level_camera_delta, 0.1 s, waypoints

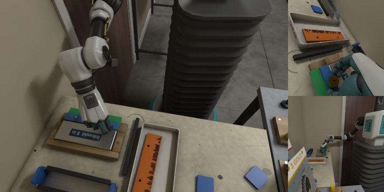R -144 557 279, 0 100 0, 41 0 -91, 37, tips 15 21 124, 24 73 125, 6 73 125, -10 41 66, -21 39 60. Base. Camera 610, -2 82 57, 100 2 0

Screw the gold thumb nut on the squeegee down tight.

R501500499500503500486t500506500i500491500m500491500r500500498l500500500 B500500500
